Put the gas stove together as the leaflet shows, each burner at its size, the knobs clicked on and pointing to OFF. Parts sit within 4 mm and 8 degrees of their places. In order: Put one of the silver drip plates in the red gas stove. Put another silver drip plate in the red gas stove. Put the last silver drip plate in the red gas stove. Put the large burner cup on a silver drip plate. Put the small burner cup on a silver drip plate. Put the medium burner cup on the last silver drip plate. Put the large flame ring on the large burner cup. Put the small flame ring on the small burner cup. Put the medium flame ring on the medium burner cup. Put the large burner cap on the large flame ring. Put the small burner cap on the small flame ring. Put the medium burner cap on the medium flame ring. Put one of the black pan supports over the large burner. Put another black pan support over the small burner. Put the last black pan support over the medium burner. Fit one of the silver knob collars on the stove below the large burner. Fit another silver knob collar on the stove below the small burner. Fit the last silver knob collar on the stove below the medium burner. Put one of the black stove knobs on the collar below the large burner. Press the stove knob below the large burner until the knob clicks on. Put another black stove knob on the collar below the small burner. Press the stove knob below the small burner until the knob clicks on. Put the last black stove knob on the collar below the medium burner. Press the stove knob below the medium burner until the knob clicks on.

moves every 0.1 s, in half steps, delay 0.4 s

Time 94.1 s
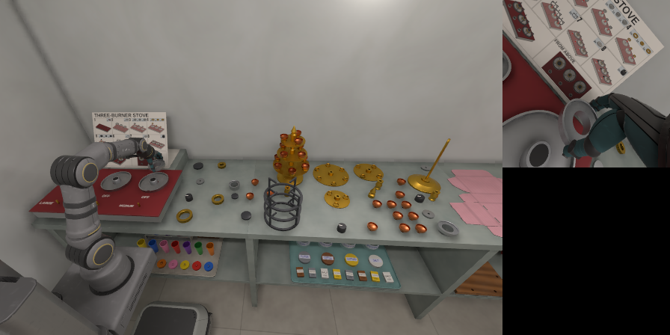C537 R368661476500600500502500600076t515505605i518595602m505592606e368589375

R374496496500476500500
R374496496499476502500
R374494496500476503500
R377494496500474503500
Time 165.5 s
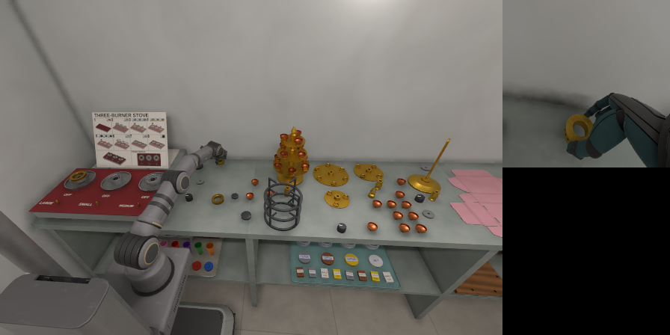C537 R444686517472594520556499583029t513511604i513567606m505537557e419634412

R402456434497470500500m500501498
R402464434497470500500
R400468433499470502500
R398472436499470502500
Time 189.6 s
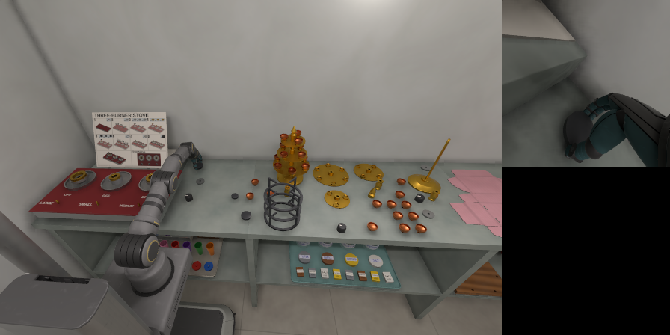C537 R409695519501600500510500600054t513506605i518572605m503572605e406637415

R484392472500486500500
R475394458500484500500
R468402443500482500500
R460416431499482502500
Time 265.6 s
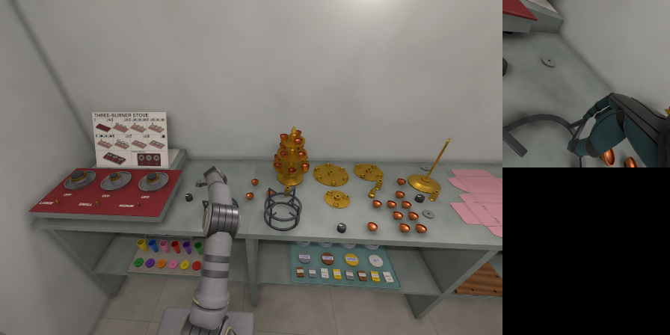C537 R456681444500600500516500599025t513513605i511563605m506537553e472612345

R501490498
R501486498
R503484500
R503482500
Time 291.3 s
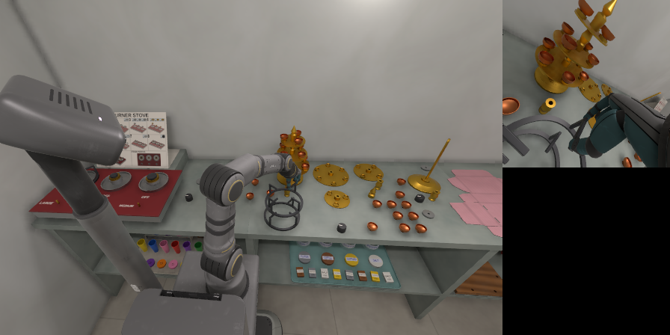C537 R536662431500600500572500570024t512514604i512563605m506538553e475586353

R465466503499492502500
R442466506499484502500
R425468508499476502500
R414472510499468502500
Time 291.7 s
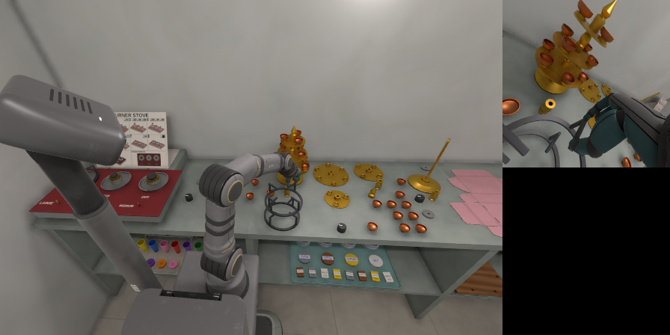C537 R535660431500600500572500570024t512514604i512563605m506538553e475586352

R407474512499464502500
R405478512499462502500
R403480511498462503500
R403482511498462503500
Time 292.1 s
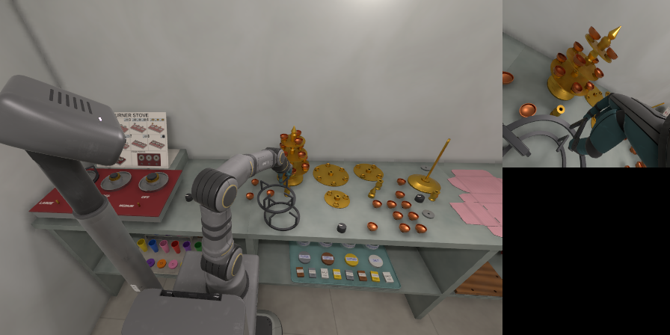C537 R525654432500600500564500577024t512514604i512563605m506538553e472585347

R403484511498462503500
R404486510499462502500t503540484
R404486510499462502500
R411486510499464502500
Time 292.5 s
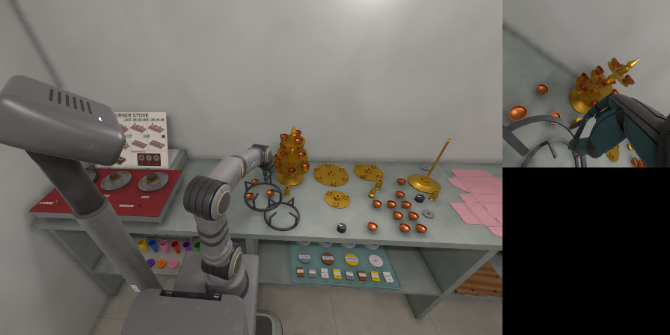C537 R507651434500600499544501590024t512514604i512563605m506538553e468585341

R417488509498470503500
R427490509499478502500
R438492508499486502500
R452494506499492502500
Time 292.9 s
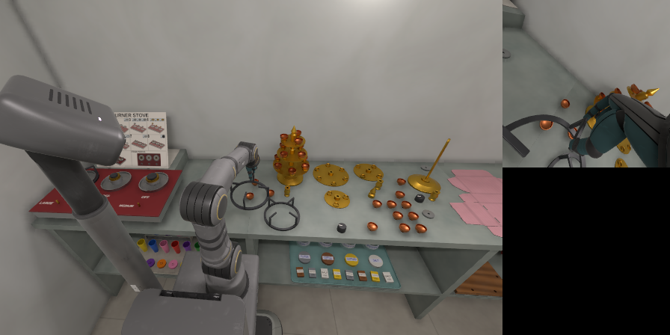C537 R490648436500600499522501598024t512514604i512563605m506538553e467585337

R466494504
R480496503
R490496503
hold
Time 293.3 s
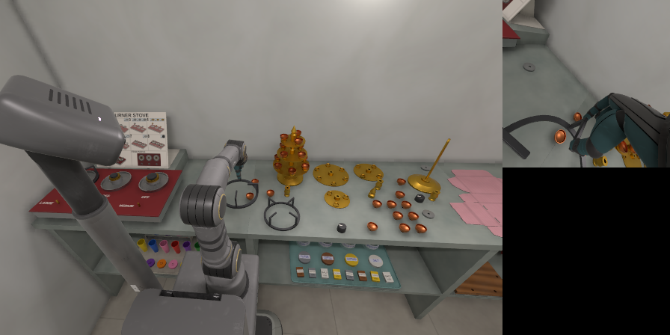C537 R477647437499600499509501600024t511514604i512563605m506538553e467585335

hold
hold
R502498501498500499500
hold
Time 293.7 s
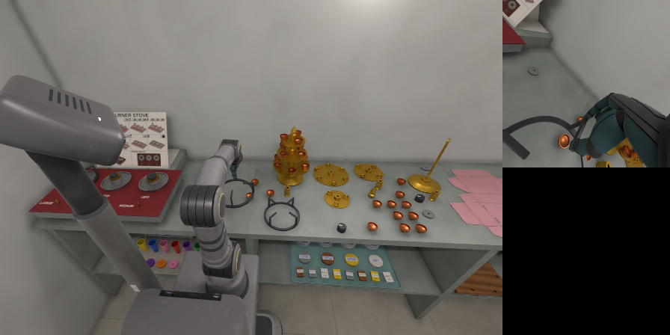C537 R473646438499600499508501600024t511514604i512563605m506538553e466585335

B500505500
B500513500
R497500500 B500524500
B500533500
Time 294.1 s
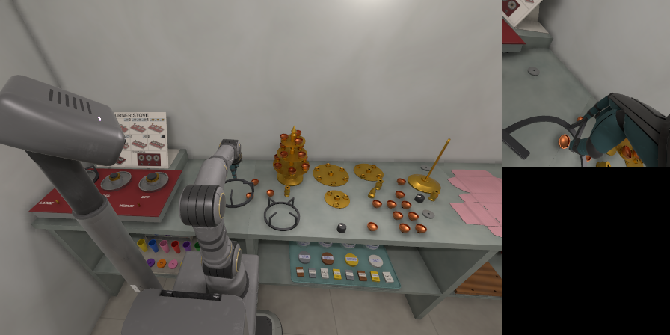C537 R473646438499600499508502600024t511514604i512563605m506538553e466585335

B500541501
B500549501
B500556501
B500561500
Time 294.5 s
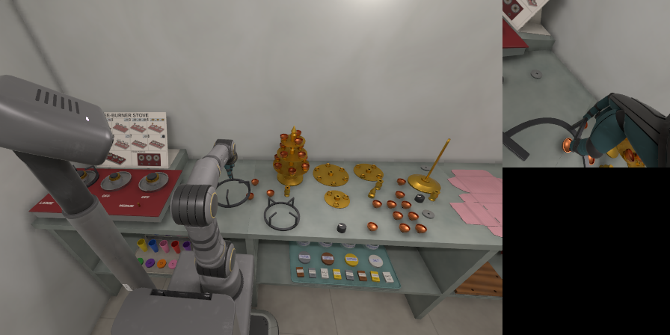C537 R467647438499600498508502600024t511514604i512563605m506538553e461585336

B500565500
B500568501
B500569501
B500569501
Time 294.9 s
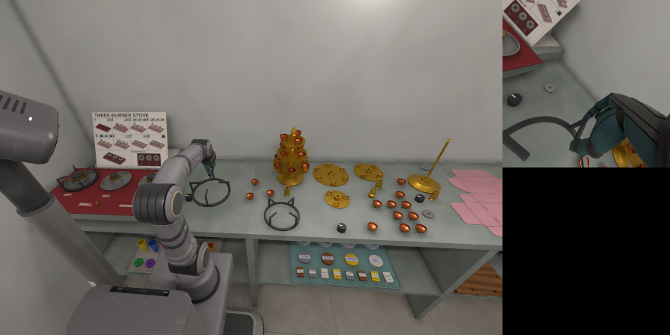C537 R444647441499600498507502600024t511514604i512563605m506538553e441585338

B500568501
B500565501
B500561500
B500556500
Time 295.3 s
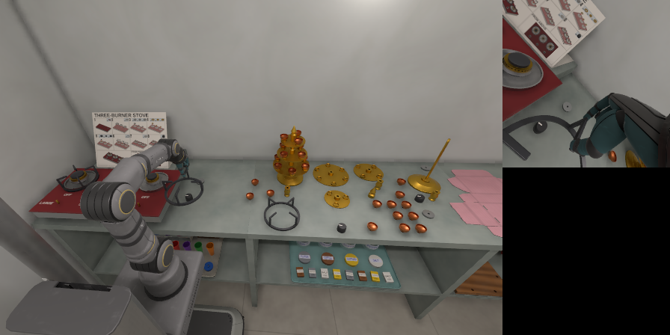C537 R415647444500600498507502600024t511514604i512563605m506538553e412585341

B500549500
B500541501
Rt506540484i506462484 B500532501
B500524500
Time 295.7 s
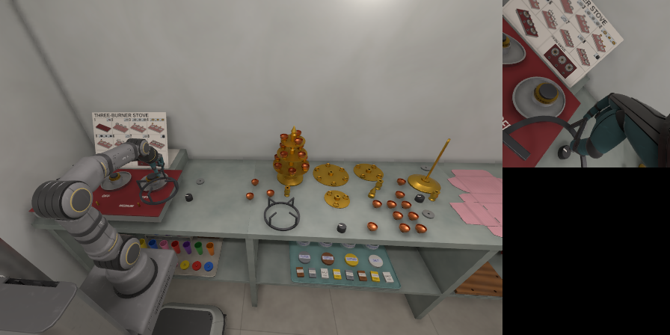C537 R387647446500600498507502600024t511514604i512563605m506538553e384585344

B500514500
hold
hold
hold
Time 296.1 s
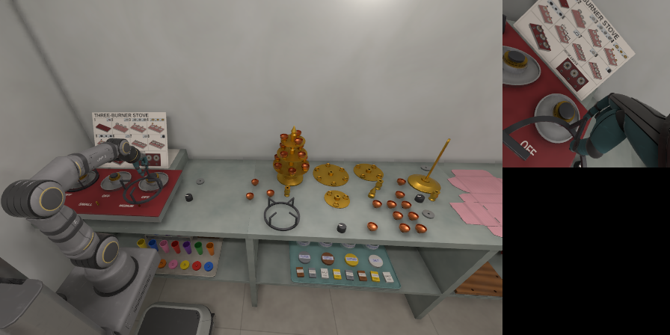C537 R370647448500600498507502600024t511514604i513564605m506538553e366585345

hold
R494498505
R488498509
R472498516500498500500
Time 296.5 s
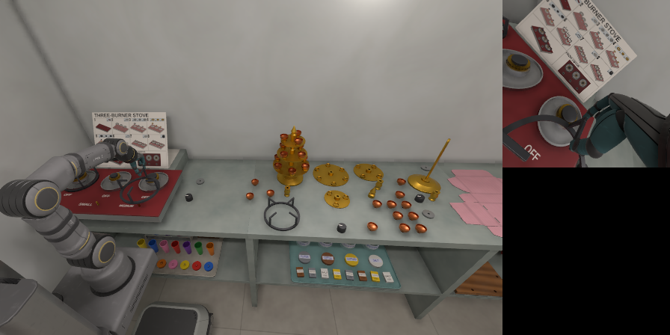C537 R368647448499600498507502600024t511514604i513564605m506538553e362585346

R457498523498494499500
R442498533498486499500t507540484
R428498541497478500500
R419500546497472500500
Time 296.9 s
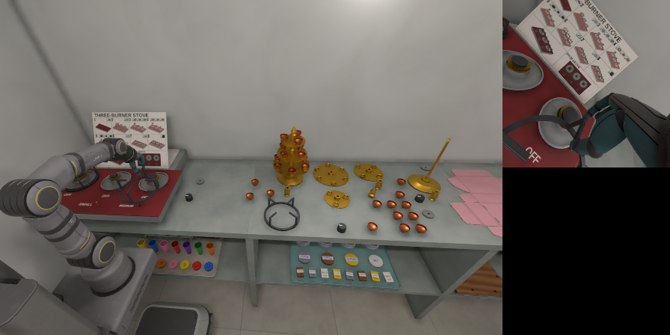C537 R367647449500600498507502600024t511514604i513564605m506538553e362585346

R412500548498468499500
R411498550498466499500
R411498550500466500500
R409498549500466500500
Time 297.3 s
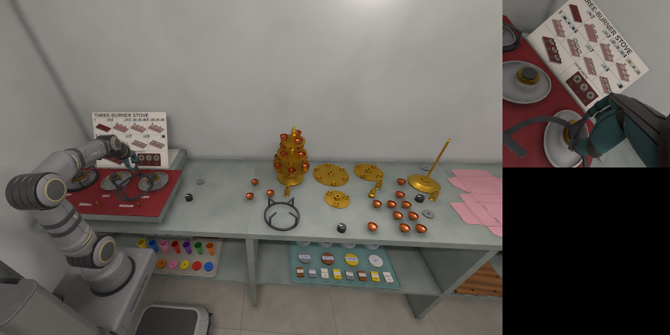C537 R356647455500600498497502600024t513514604i513564605m506538553e362585352

R411498550500466500500
R409498549498466499500
R412502548500466497500
R413508547500466497500
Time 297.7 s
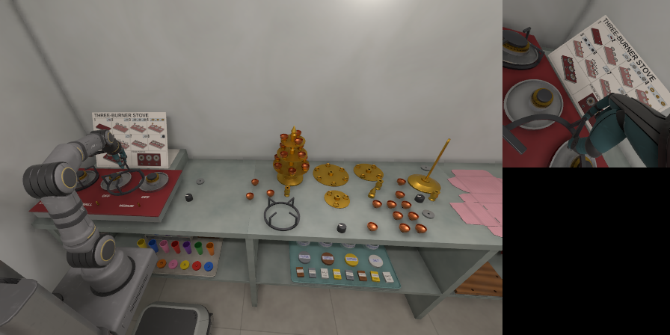C537 R339647464502600497477503597024t514514605i513563605m506538553e362586363

R417514545500468500500
R425522541500472500500
R438530535500476500500
R455538526500484500500
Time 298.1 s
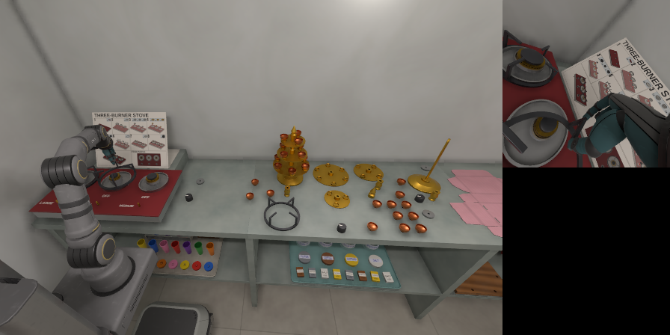C537 R323647472504600498457504590024t514514605i513563605m506538553e361589376

R469542517500490500500
R484538508
R492530504
R500518500
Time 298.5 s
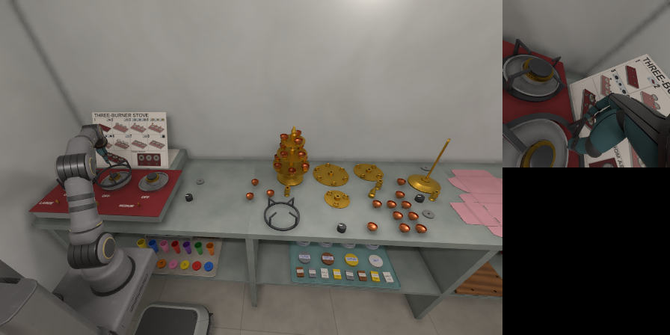C537 R309653480505600498441504581024t514514605i513563605m506538553e357598390

R503510500
Rt502540484
hold
hold
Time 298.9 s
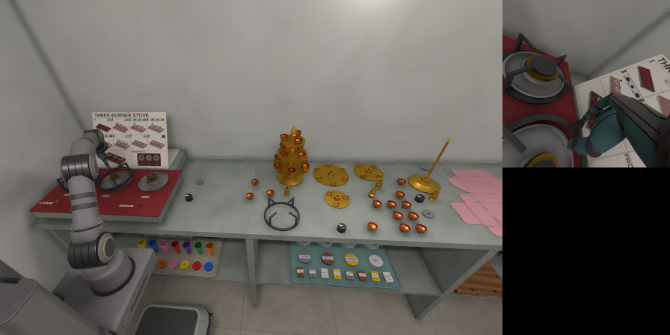C537 R306659481505600499440504580024t514514605i513563605m506538553e356599393

hold
hold
R503496500
R504494498
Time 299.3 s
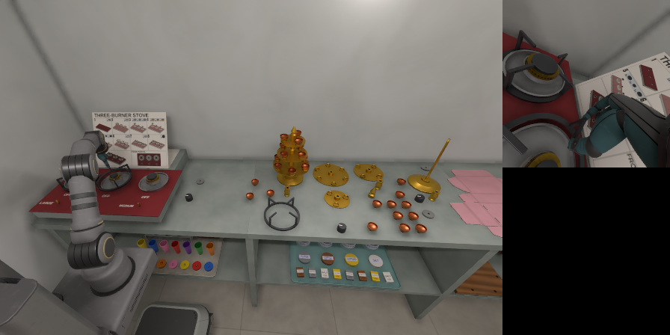C537 R306660481505600499440504580024t513514604i513563605m506538553e356600393

hold
hold
hold
R503498500498500499500
